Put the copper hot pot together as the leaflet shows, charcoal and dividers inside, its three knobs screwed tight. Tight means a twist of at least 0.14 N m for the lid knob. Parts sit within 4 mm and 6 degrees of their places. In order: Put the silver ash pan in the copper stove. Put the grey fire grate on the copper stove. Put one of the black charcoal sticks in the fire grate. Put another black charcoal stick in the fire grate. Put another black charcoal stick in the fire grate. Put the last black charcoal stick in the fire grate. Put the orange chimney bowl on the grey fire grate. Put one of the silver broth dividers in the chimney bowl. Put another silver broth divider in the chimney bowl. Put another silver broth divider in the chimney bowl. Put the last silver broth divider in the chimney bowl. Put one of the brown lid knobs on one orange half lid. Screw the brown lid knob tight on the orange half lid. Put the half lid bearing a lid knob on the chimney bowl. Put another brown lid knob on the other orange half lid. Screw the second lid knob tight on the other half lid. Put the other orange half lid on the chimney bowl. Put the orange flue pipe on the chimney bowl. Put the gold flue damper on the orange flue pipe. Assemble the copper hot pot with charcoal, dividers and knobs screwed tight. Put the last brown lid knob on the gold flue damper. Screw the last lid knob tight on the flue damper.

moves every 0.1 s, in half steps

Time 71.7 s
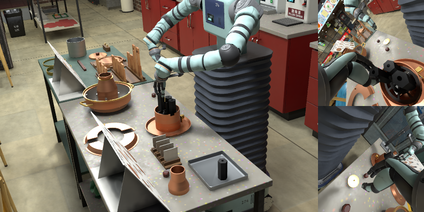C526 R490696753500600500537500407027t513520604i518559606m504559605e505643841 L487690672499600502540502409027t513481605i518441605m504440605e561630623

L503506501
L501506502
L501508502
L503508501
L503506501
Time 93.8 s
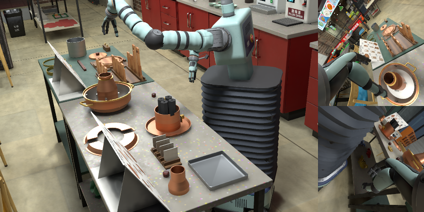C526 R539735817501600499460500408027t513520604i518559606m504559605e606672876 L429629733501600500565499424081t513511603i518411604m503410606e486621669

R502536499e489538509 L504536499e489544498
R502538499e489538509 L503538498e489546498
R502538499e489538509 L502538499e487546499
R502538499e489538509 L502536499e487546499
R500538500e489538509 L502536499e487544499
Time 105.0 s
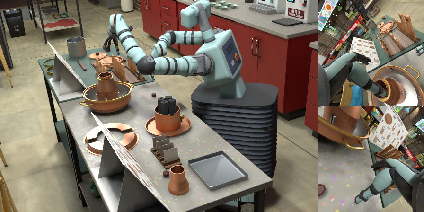C526 R465712782500600500406500533081t513489603i518589604m504590605e507671848 L426656748500600501564501423081t513511603i518411604m503410606e474654681

hold
hold
hold
hold
hold
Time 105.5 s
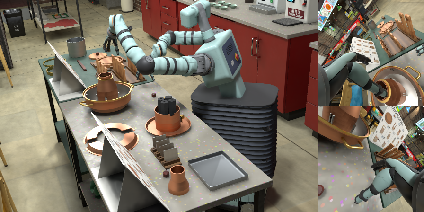C526 R464713784500600500406500533081t513489603i518589604m504590605e507671848 L425657749501600500564500423081t513511603i518411604m503410606e474655681

hold
hold
hold
hold
hold
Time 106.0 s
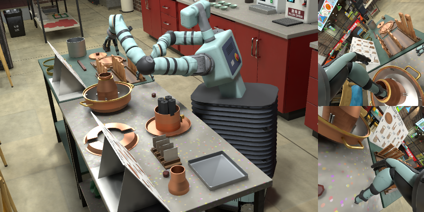C526 R465713783500600500406500533081t513489603i518589604m504590605e507671848 L426657749501600501564500423081t513511603i518411604m503410606e474655681

hold
hold
hold
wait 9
B496505501
B488514502
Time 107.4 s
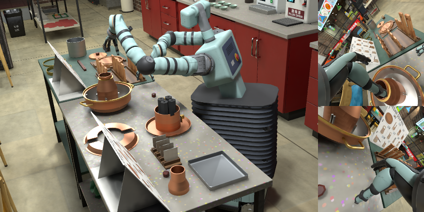C526 R465713782500600499406501533081t513489603i518589604m504590605e508671847 L426657748501600500564499423081t513511603i518411604m503410606e474655680

B480523503
B477526503
B482521502
B491510501
hold
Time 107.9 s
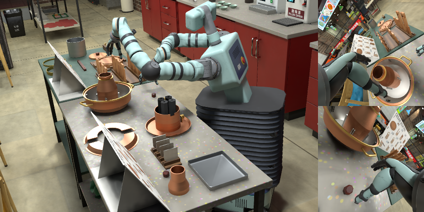C526 R469713767500600501405500532081t513489603i518589604m504590605e511672833 L431656731500600501565501424081t513511603i518411604m503410606e479655666

hold
hold
hold
hold
hold
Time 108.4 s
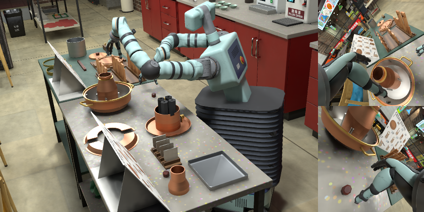C526 R469713768500600500405500532081t513489603i518589604m504590605e511671833 L431656732500600501565500424081t513511603i518411604m503410606e479655666

hold
hold
hold
hold
hold
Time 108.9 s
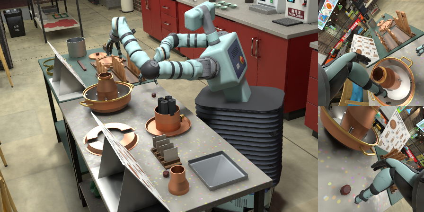C526 R469713768500600500405500532081t513489603i518589604m504590605e511671833 L430656733501600501565500424081t513511603i518411604m503410606e479655666

hold
B502498500
B508489499
B516479498
B521474498
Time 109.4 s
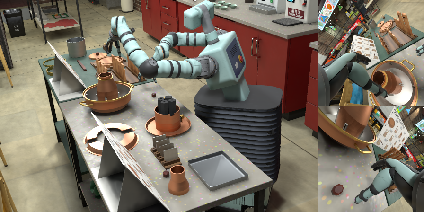C526 R467713776500600500405500532081t513489603i518589604m504590605e510672839 L428656741500600501564500423081t513511603i518411604m503410606e477655673

B519476498
B511486499
hold
hold
R504496492
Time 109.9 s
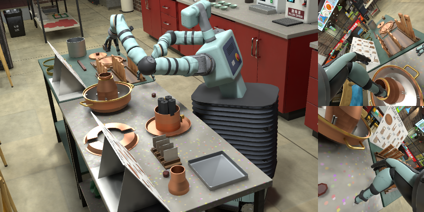C526 R466712782500600500405500533081t513489603i518589604m504590605e508671847 L427656747500600501564501423081t513511603i518411604m503410606e475654680

hold
hold
hold
hold
hold
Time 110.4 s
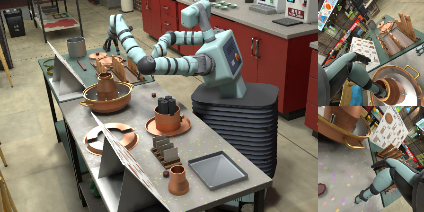C526 R465713783500600500406500533081t513489603i518589604m504590605e508671847 L426656748501600501564500423081t513511603i518411604m503410606e475655681

hold
hold
hold
hold
hold
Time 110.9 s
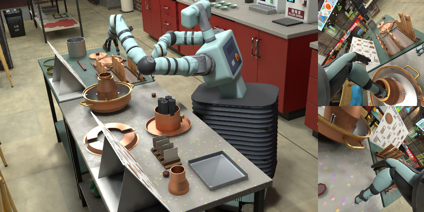C526 R465713783500600500406500533081t513489603i518589604m504590605e508671847 L426657748501600501564500423081t513511603i518411604m503410606e475655681

hold
hold
hold
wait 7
B498502500
B490510501
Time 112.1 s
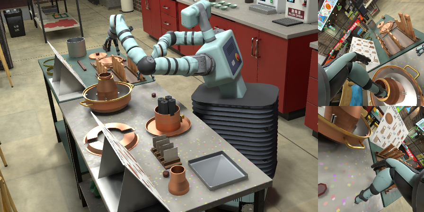C526 R465713782500600499405500533081t513489603i518589604m504590605e508671847 L427657748501600500564500423081t513511603i518411604m503410606e475655680

B480520502
B475525502
B478522502
B488512501
hold
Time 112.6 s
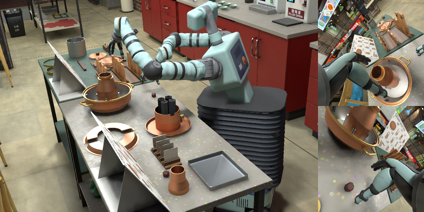C526 R472712766500600501405500532081t513489603i518589604m504590605e513671833 L433656731500600501565501424081t513511603i518411604m503410606e481655666

hold
hold
hold
hold
hold
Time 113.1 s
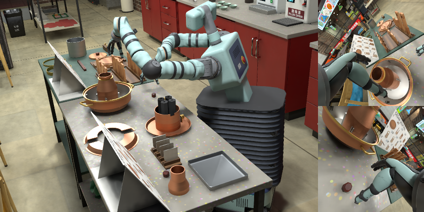C526 R471713768500600500405500532081t513489603i518589604m504590605e513671833 L432656733500600501565500424081t513511603i518411604m503410606e481655666

hold
hold
hold
hold
L504496499
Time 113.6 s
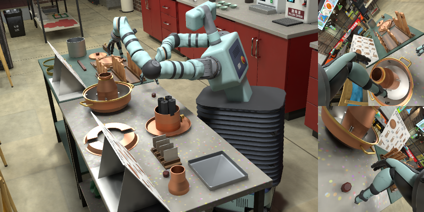C526 R471713768500600500405500532081t513489603i518589604m504590605e513671833 L432656733501600501565500424081t513511603i518411604m503410606e481655666

hold
B502499500
B509492500
B520483499
R499500510 B527477499
